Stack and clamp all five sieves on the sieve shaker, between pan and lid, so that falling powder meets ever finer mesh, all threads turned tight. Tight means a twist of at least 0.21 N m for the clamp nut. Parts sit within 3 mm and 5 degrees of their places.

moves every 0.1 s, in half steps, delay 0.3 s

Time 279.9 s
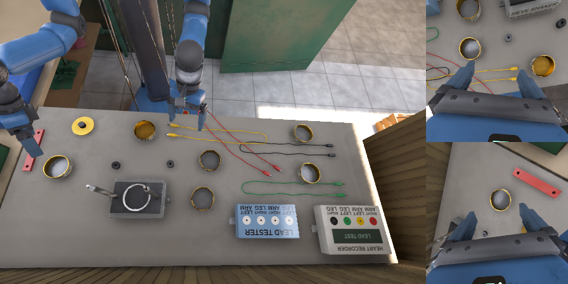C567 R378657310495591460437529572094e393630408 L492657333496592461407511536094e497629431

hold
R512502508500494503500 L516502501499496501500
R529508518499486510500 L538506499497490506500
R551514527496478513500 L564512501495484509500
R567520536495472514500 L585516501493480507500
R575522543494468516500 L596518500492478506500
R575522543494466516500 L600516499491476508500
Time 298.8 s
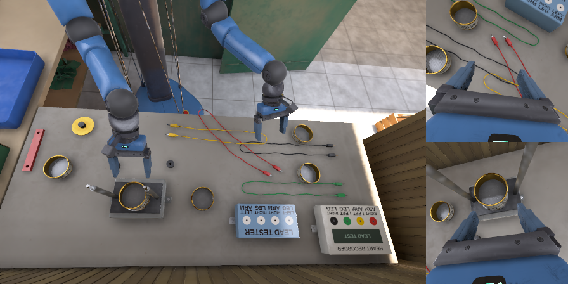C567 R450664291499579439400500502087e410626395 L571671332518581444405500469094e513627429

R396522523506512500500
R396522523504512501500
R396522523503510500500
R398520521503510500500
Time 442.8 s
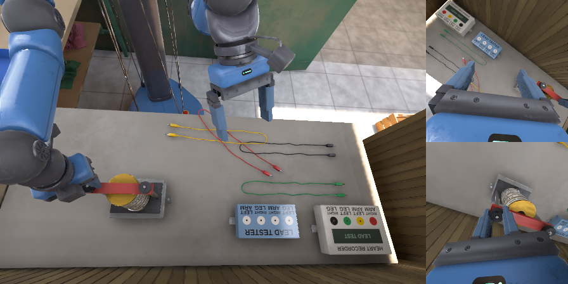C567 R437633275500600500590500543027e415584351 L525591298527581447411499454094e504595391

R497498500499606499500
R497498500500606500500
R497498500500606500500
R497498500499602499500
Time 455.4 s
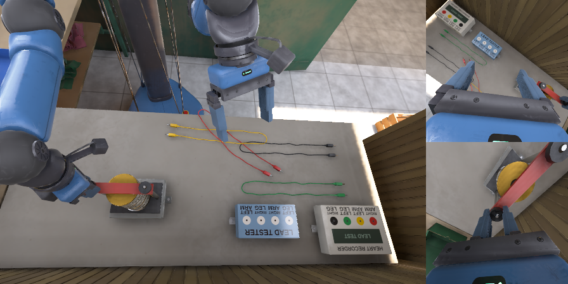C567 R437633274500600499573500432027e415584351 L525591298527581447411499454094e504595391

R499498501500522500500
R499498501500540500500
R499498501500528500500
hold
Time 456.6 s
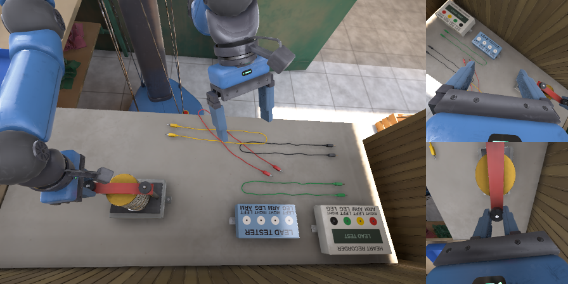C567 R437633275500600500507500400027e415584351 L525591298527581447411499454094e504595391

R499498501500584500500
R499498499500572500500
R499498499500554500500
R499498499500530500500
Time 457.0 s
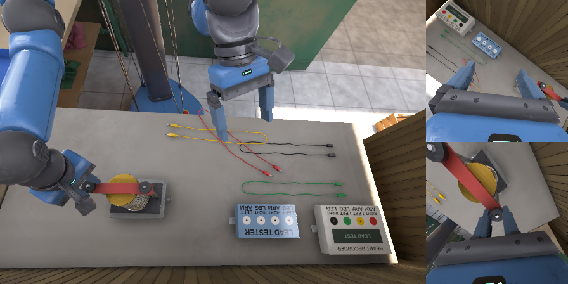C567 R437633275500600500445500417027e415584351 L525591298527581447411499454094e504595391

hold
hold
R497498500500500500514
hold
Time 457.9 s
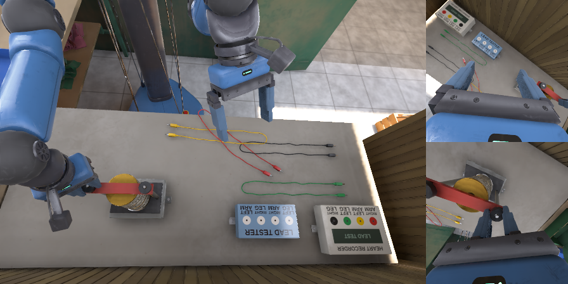C567 R437633275500600500416500446030e415584351 L525591298527581447411499454094e504595391

hold
hold
hold
R500498500500454500500
R500498500500406500500
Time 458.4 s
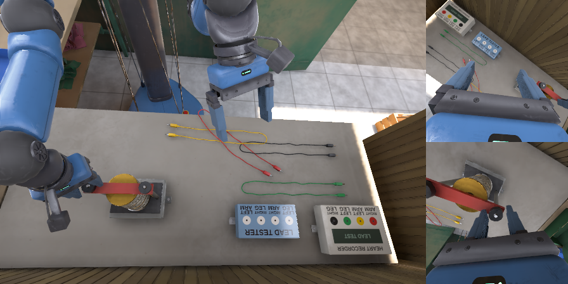C567 R437632275500600500416500446041e415584351 L525591298527581447411499454094e504595391

R500500500500392500500
R501500501500392500500
R501500501500390500500
R500500500500390500500
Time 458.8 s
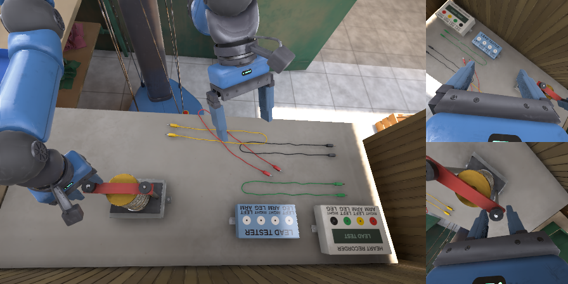C567 R437632274500600500440500420041e415584351 L525591298527581447411499454094e504595391

R499498501500390500500
R499498501500390500500
R500500500500392500500
R500500500500392500500
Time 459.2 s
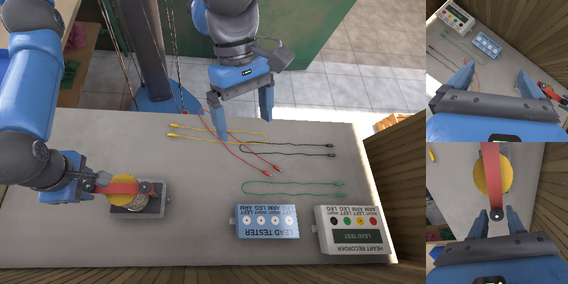C567 R437633274500600500519500402041e415584351 L525591298527581447411499454094e504595391

R500498500500390500500
R499498501500390500460
R499498501500390500500
R500500500500398500500
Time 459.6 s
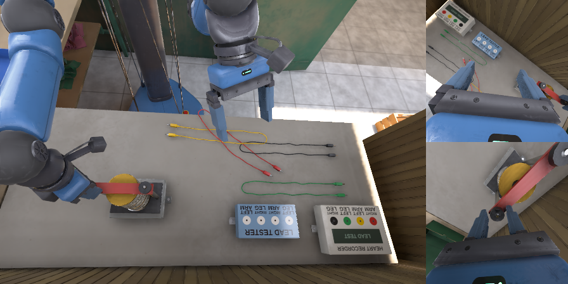C567 R437633274500600500585500448041e415584351 L525591298527581447411499454094e504595391

R500500500500438500500
R500500500499480501500
hold
R499500501500500500500
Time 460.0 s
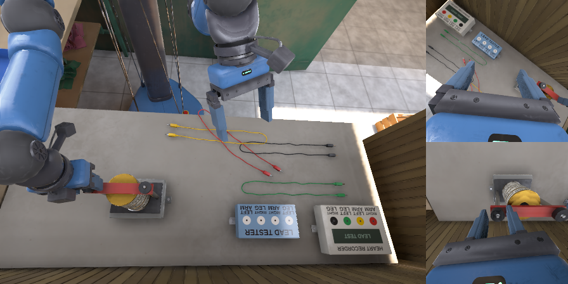C567 R437632275500600500596500527036e415584351 L525591298527581447411499454094e504595391

hold
hold
R497500500501532501500
R497500500501564501500
R497500500500576500500
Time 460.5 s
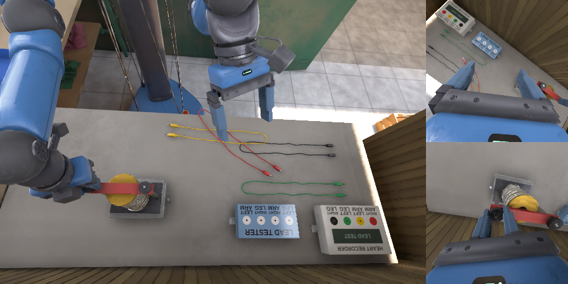C567 R437632274500600499593500536028e415584351 L525591298527581447411499454094e504595391

R497498500500576500500
R497498500500568500500
R497500500500558500500
R497500500500552500500
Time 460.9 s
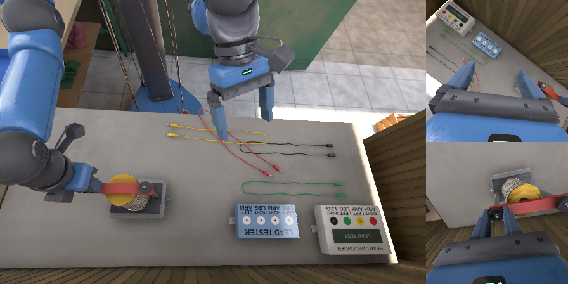C567 R437632275500600500600500492030e415583351 L525591298527581447411499454094e504595391

R497500500500548500500
R499500501500530500500
hold
hold
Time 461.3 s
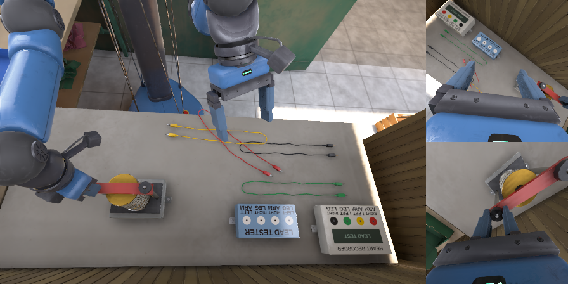C567 R437632274500600500588500452027e415583351 L525591298527581447411499454094e504595391

R497500500500504500519
hold
hold
hold
hold
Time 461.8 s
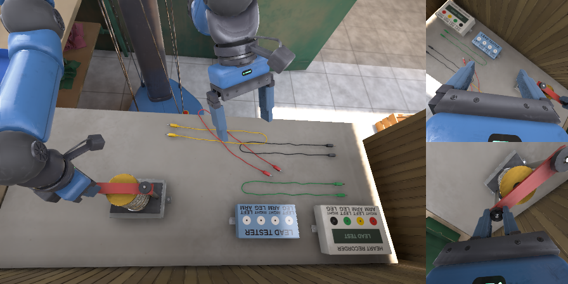C567 R437632275500600500584500445027e415584351 L525591298527581447411499454094e504595391

hold
R501498501
hold
hold
hold
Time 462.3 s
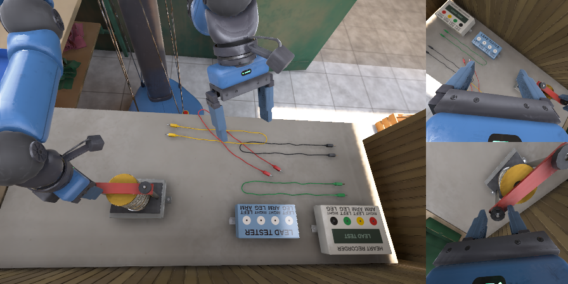C567 R437633274500600500583500444046e415584351 L525591298527581447411499454094e504595391

R499474501
R499448504500504500540
R498444511503518497540
R497458524505534491540
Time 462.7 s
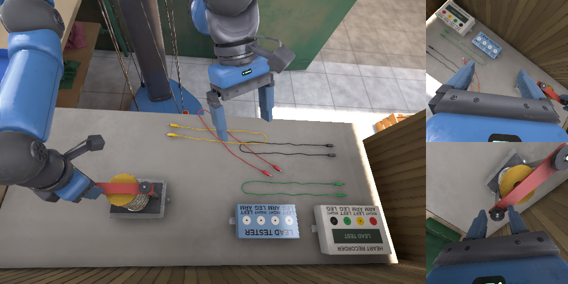C567 R437632275500600500583500444046e415584351 L525591298527581447411499454094e504595391

R495480536505554483540
R493500544501568474540
R490508547505574470534
R491510549511576470500
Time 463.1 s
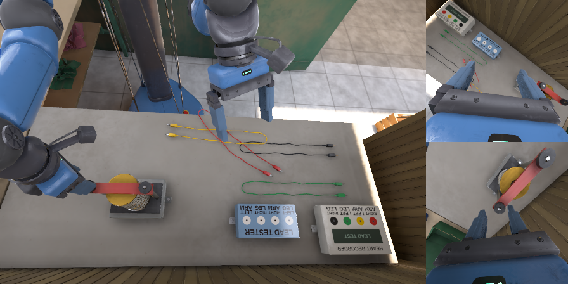C567 R437622277504600501574498433046e414584351 L525591298527581447411499454094e504595391

R491510549515576471500
R491508549517576472500
R491508546513576474500
R491508543503578476500
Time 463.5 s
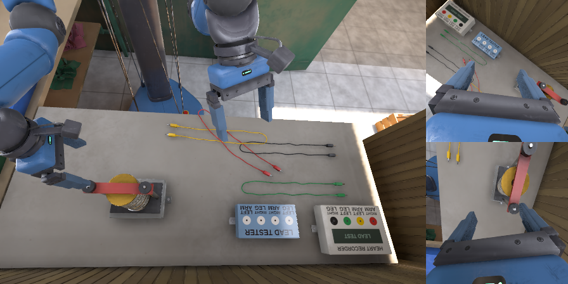C567 R435623287524597498527491404094e406596361 L525591298527581447411499454094e504595391

R488508540494578476500
R487506539489576477500
R486504533488564481500
R489504525491546486500
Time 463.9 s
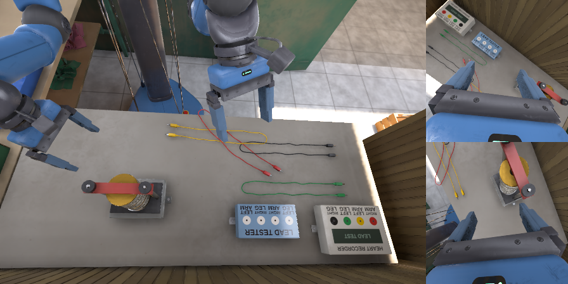C567 R433625297540591485467499406094e400607377 L525591298527581448411499454094e504595391

R495504512495524493500
hold
hold
hold
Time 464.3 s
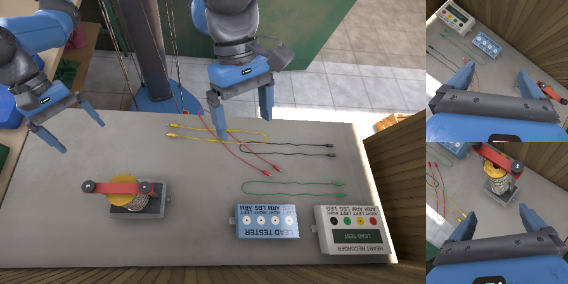C567 R430626305539582458427500432094e398615399 L525591299527581447411499454094e504595391

hold
R499498501
hold
hold
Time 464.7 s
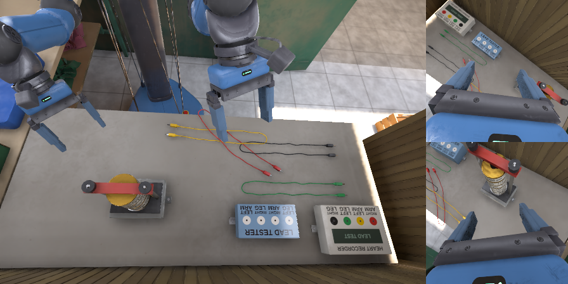C567 R430626305538582457425500434094e398615400 L525591298527581447411499454094e504595391

hold
hold
hold
hold
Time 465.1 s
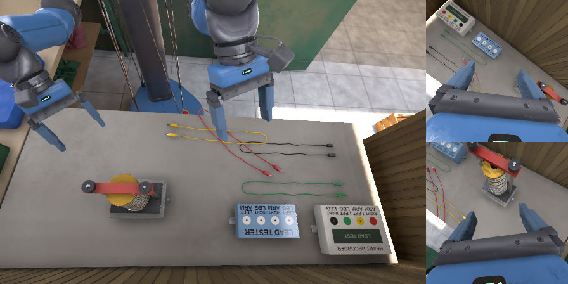C567 R430626305538582457425500434094e398615400 L525591298527581447411499454094e504595391

hold
hold
hold
hold
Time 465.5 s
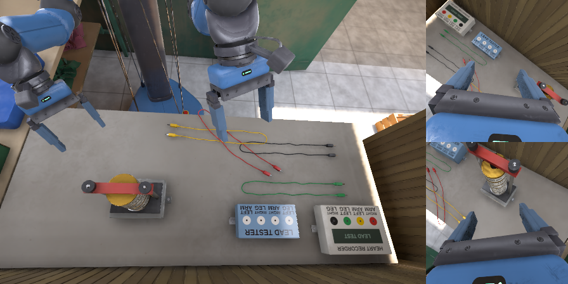C567 R430626305538582457425500434094e398615400 L525591298527581447411499454094e504595391

hold
hold
hold
hold
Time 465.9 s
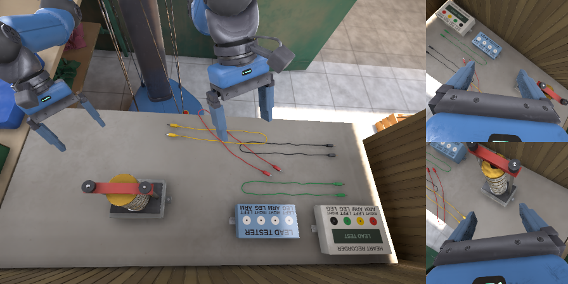C567 R430626305538582457425500434094e398615400 L525591298527581447411499454094e504595391

done
